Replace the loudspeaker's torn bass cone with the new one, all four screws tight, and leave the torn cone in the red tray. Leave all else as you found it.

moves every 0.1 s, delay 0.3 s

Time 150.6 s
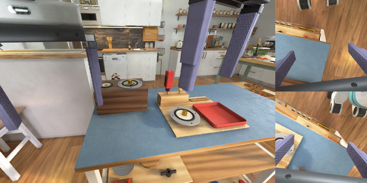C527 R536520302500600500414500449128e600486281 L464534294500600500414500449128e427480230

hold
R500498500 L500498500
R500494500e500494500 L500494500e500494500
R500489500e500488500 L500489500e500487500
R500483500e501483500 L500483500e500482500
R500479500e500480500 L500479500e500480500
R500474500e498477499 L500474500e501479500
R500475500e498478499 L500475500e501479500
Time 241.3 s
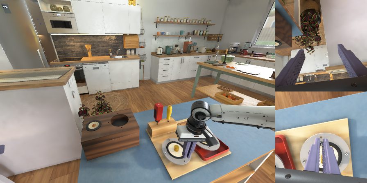C527 R559631332500600500400500500007e621544295 L388574300480564574404500473080e377526179

R500510500
R500505500
hold
R500500500
hold
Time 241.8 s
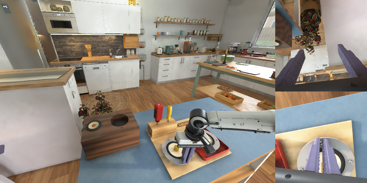C527 R559638332500600500400500500007e620545297 L388574300480564574404500473080e377526179

R500500500500500500538
hold
hold
hold
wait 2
R500499500
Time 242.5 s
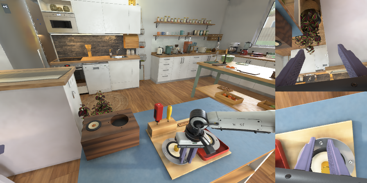C527 R559638332500600500400500500045e620545297 L388574300480564574404500473080e377526179

R500494500
R499486501
R497477508
R494473516
R490479526
R488489533
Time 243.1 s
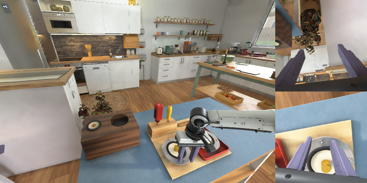C527 R558633332500600500400500500045e621544296 L388574300480564574404500473080e377526179

R490495528e486503520
R494498518e491499513
R497499508
R499500502
hold
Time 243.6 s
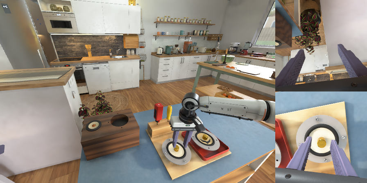C527 R554626346500600499400500500045e614546304 L388575300480564574404500473080e377526179

hold
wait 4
R501506500
R501513500
R501519500
R500523500500499500500
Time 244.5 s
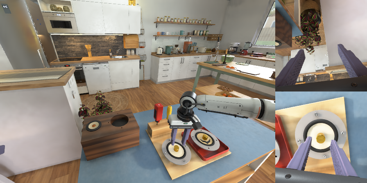C527 R553626347500600500400500500045e614547305 L388575300480564574404500473080e377526179

R500520500
R500515500
R500507500
R500502500
hold
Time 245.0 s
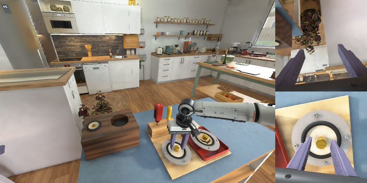C527 R553636347500600500400500499045e613549306 L388575300480564574404500473080e377526179

hold
R500500500500500500460
R500500500500500500460
R500500500500500500460
hold
R500500500500500500470
hold
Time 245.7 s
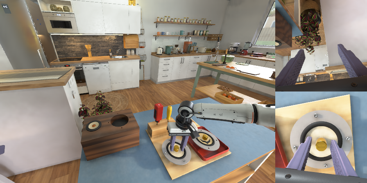C527 R553637347500600500400500499030e613549306 L388575300480564574404500473080e377526179

R500496500
R500488500
R495477501
R486466500
R474463499
R464468499
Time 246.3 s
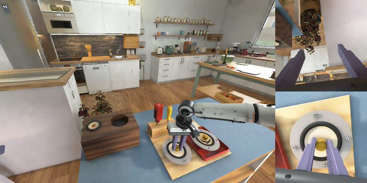C527 R553634347500600500400500499024e613548306 L388575300480565574404500473080e377526179

R457472500
R455473501e470496526
R455473500e467493525
R456473500e465493523
R455473500e463492522
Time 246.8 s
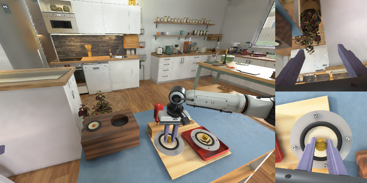C527 R536617347500600499400500499024e602547316 L388575300480565574404500473080e377526179

R455473500
R457475505
R459479516
R461486526
R461495531
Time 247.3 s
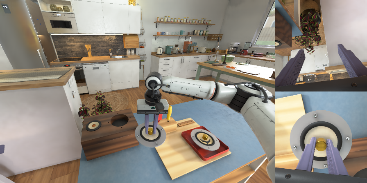C527 R511602347500600499400500499024e580542328 L388575300480564574404500473080e377526179

R461500534
R461501535
R463500534
R465500532
R470500528
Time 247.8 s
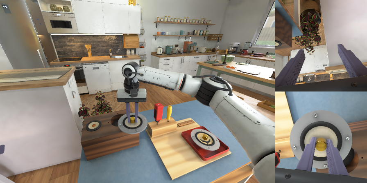C527 R489597362500600498400500499024e553540332 L388575300480565574404500473080e377526179

R479500521
R487500513
R495500507
hold
hold
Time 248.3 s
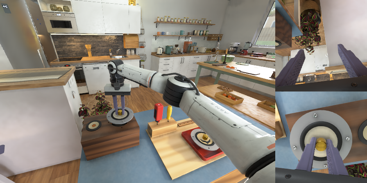C527 R473598376500600499400500499024e529538327 L388575300480565574404500473080e377526179

hold
R500506500500501500500
R500512500
R500517500
R500517500
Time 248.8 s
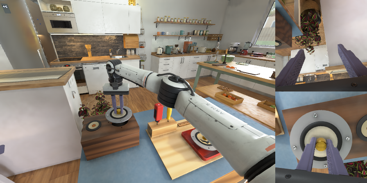C527 R473598377500600500400500499024e528539327 L388575300480564574404500473080e377526179

R501515500
R500512500
R500509499
R500506499
R500503500
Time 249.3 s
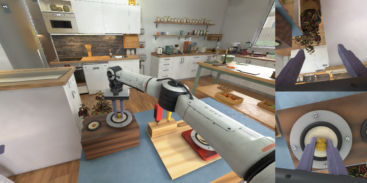C527 R473607377500600500400500500024e529543327 L388575300480565574404500473080e377526179

hold
hold
R500501500500500500540
R500501500500500500540
R500501500500500500540
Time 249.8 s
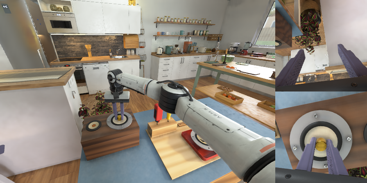C527 R473609377500600500400500500024e529544327 L388575300480564574404500473080e377526179

R500501500500500500540
R500500500500500500530
hold
hold
hold
R500498500
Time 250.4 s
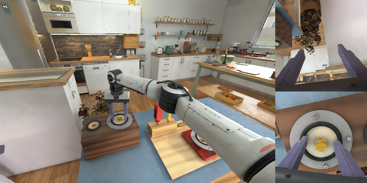C527 R473610377500600500400500500064e529544327 L388575300480564574404500473080e377526179

R500492500
R501483500
R509473500502499500500
R520466500504497500500
R534471501506495501500
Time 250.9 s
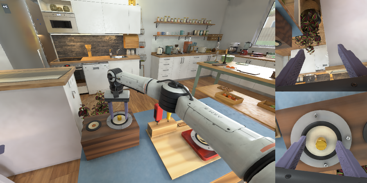C527 R473606377500600500400500500071e529542327 L388575300480564574404500473080e377526179

R545480500507493502500
R550484499507493502500
R551484499507493501500
R550484500508492501500
R550485500508492501500
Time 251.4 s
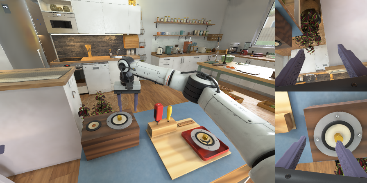C527 R492592377497599512401498490071e558537331 L388575300480564574404501473080e377526179

R550485500508493501500
R550487500508493501500
R550489499507493501500
R546491499507493500500
R535494500505495500500
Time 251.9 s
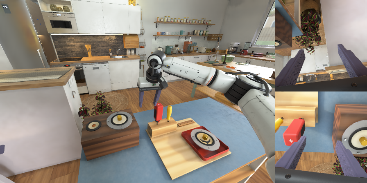C527 R519583377491596528403498475071e589537324 L388575300480564574404501473080e377526179

R522496500503497500500
R510498500
hold
R500500500500500500500
hold
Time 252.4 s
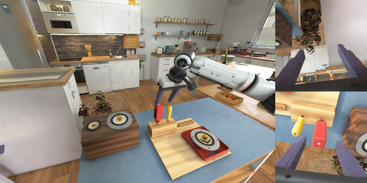C527 R536580377488593535406500467071e605539314 L388575300480564574404500473080e377526179

hold
R500507503
R498515506
R496526510
R495534514
R496539516e494505504
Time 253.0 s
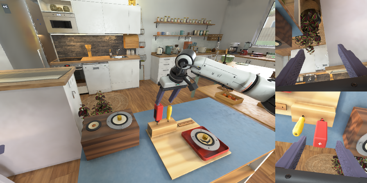C527 R536582378488593535406500467071e604540314 L388575300480564574404500473080e377526179

R495540516
R495539516
R495538514
R496529511
R498518507
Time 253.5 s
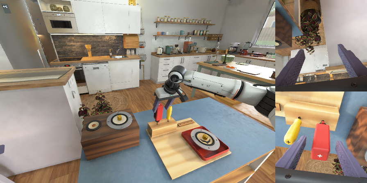C527 R533602385488593535406500467071e601544317 L388574300480564574404500473080e377526179

R499508503
R500502501
hold
hold
R500500500500500500460
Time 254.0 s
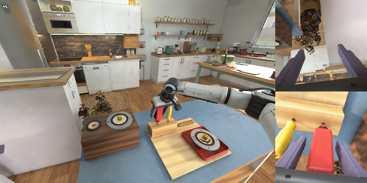C527 R531613390488593535406500467071e598546319 L388574300480564574404500473080e377526179

R500500500500500500460
R500500500500500500460
hold
R500500500500500500460
R500500500500500500460
R500500500500500500490
R500500500500500500490
R500495500500500500490
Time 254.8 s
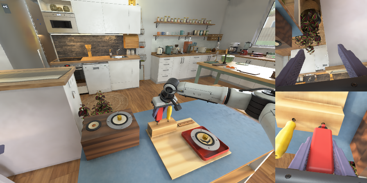C527 R531613390488593535406500467041e598546319 L388574300480564574404500473080e377526179

R500487500
R500473501
R500460500
R499452499
R497450498500499500500
R488452494500496500500 L504500501501501500500
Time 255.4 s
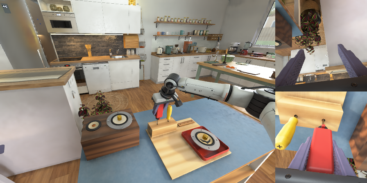C527 R531603390487593535406500467041e598544319 L388574300480565574404500473080e377526179

R475458486500492500500e487484507 L511499504501504500500
R462468478500488500500 L523497509502507500500
R455477473500485500500 L536494515504511500500
R453484472500484500500 L547493519505514499500
R453485472500484500500 L550493520506515499500e500491521
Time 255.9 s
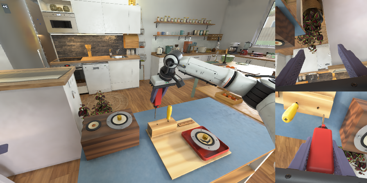C527 R521579384484593534410500457041e593536322 L393574302484563576402501479080e377525181

R451486471500484500500 L551493521506516499500e501490524
R451488471500484500500 L552493520506516499500e501493526
R451491470500484501500 L551493519506516499500e502495527
R451491470500484501500 L551493519506516499500e503496529
R452492470500484500500 L551492519506516499500
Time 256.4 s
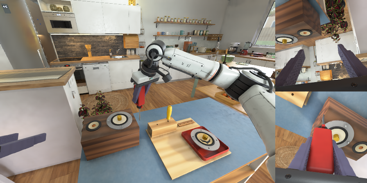C527 R495572368475593527427501431041e580532327 L420570313507555583400503507080e377521194

R453492472500484500500 L551492519506516499500
R460494475500486501500 L550495521506515499500
R472495482500491501500 L546499524505513499500
R485497490500495501500 L540504528504510500500
R494498497 L532510533503506500500
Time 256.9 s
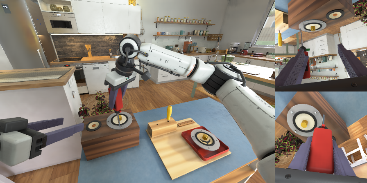C527 R470568352468593519450500413041e562530330 L449567324533546583407502536080e380520212

L525515536
L520518537501501500500e518515538
L517517531
L515512521
L513507510
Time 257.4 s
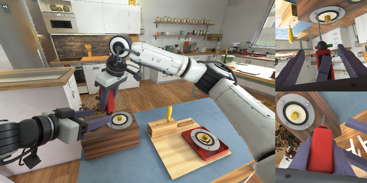C527 R466568350467593517454500411041e559529330 L466573342542543580411500546080e388527234

L511502501
L508500496
L506500497
R500499499 L497500499
L492498498
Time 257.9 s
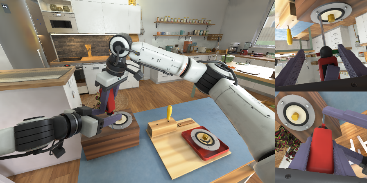C527 R466567350467593517454500411041e559529330 L473576347541542581411500546080e392531242

L485493489
L481485474
L478481464500499500500
L474481460499498500500
R503499503500501500500 L468487463498495500500
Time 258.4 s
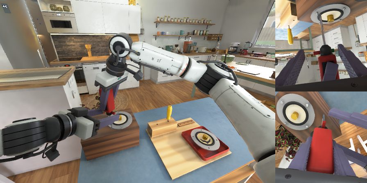C527 R466568350467593517454500411041e559529330 L467573341541542581411500546080e388528235

R506500510500503500500 L459494470496491500500e487487457
R512502520500506500500 L452501476495488501500e490489459
R519503532500509500500 L449505479494486501500e492494462
R525504540500511500500 L447507481494484501500e494499466
R527504543500512500500 L447507481494484501500e495500467
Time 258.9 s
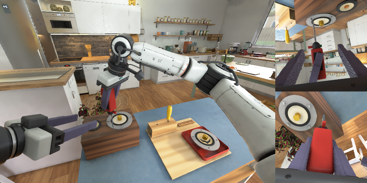C527 R468568354467593519450500413041e561530330 L448567323531546583406501534080e379522211

R527505543501513500500 L447508480494484501500e496503468
R526504542501513500500 L447507480494484501500e498503470
R521503535500511500500 L447507479494485501500e499504471
R514501524500507500500 L447506479494485501500
R508501513501504499500 L448506479494484500500
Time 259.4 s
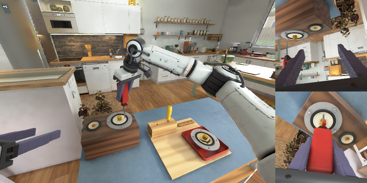C527 R482571377472593525432500427041e566531330 L419571312505555583400503505080e376523193

L449507480494485500500
L458505483495487501500
L471503488496491501500
L484501493498495501500
hold
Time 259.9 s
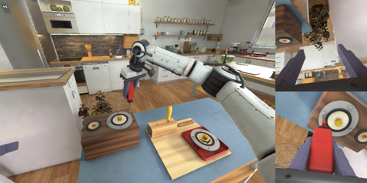C527 R486572384475593527427500432041e566532330 L392575301484563576402501478080e377528180

L499500500
L500500500
hold
R499502500
R498509502
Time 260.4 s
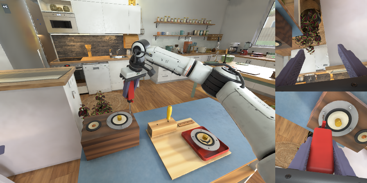C527 R486572384475593527427500432041e566532330 L388575300480564574404500474080e376528179

R498512502
R499509501
R500505500
R500504499
R500506500
R500508500
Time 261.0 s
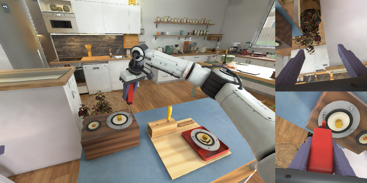C527 R486577385475593527427500432041e565534330 L388575300480564574404500474080e377528179

R500509500
hold
R500509501
hold
hold
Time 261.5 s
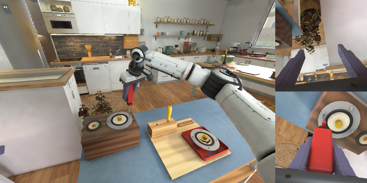C527 R485577385475593528427501432041e566534331 L388575300480564574404500474080e376528179

hold
R500509501
hold
R500509501
hold
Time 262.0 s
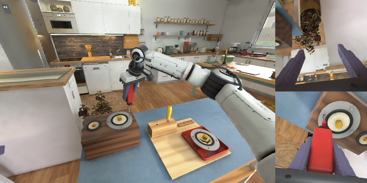C527 R485577385475593528427501432041e566534331 L388575300480564574404500474080e376528179

R500509500
hold
R500510501
hold
hold
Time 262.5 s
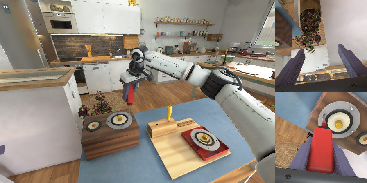C527 R485577385475593528427501432041e566534331 L388575300480564574404500474080e376528179

hold
hold
hold
hold
hold
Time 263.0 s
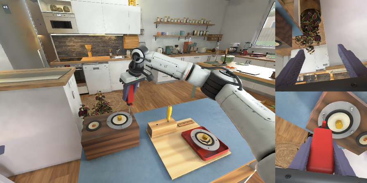C527 R485578385475593528427501432041e566534331 L388575300480564574404500474080e376528179

hold
R500509501
hold
hold
hold
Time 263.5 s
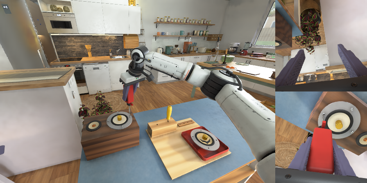C527 R485578385475593528427501432041e566534331 L388575300480564574404500474080e376528179

hold
hold
hold
hold
hold
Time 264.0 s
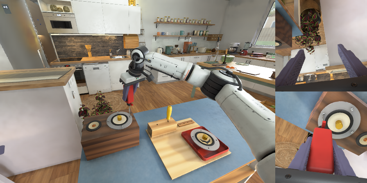C527 R485578385475593528427501432041e566535331 L388575300480564574404500474080e376528179

hold
hold
hold
hold
hold
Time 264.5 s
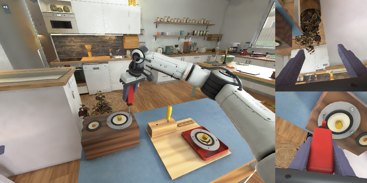C527 R485578385475593527428500431041e566535331 L388575300480564574404500474080e376528179

hold
hold
R500504500500500500500
R499500500500497500500
R500492500499497500500
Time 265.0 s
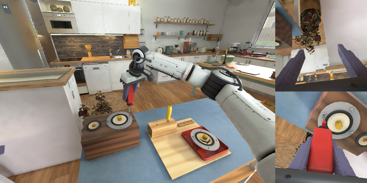C527 R485578385474593527428500430041e566535331 L388575300480564574404500474080e376528179

R499482500
R497473498
R491472496
R476481492501501500500
R461493487501502500500
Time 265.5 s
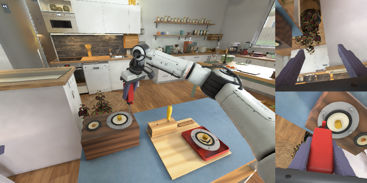C527 R485573385473593526430500428041e564532330 L388575300480564574404500474080e376528179

R454498484500503500500
R454499484500503500500
R458503485
R464507487501501501500
R478511492500501501500
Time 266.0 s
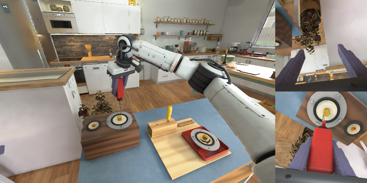C527 R468567379475593526428500430041e547527330 L388575300480564574404500474080e377528179

R492512497
R500508499
hold
hold
hold
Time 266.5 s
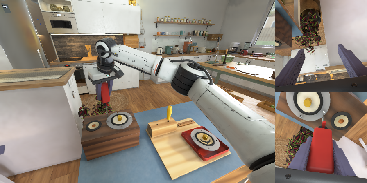C527 R455572374475593527427500432041e540529329 L388575300480564574404500474080e377528179

R500499500
R500500500
R499505500
R498510500
R499509500
R500506500
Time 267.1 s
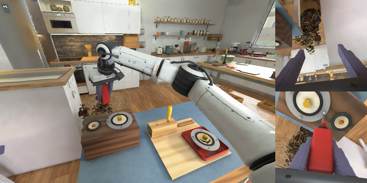C527 R455573374474593527427500432041e540530329 L388575300480564574404500474080e376528179

R501505499
R500505499
R500507500
R500509500
R500510501
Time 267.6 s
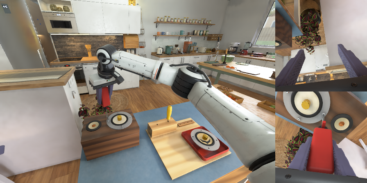C527 R454577374475593528427500432041e540532329 L388575300480564574404500474080e376528179

hold
hold
hold
hold
hold
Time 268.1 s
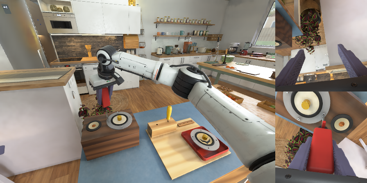C527 R454577374474593528427500432041e540532330 L388575300480564574404500474080e376528179

R500510501
hold
hold
hold
R500510501
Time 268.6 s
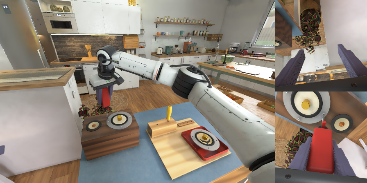C527 R454577374474593528427500432041e540532330 L388575300480564574404500474080e376528179

hold
hold
R500510501
hold
R500510501
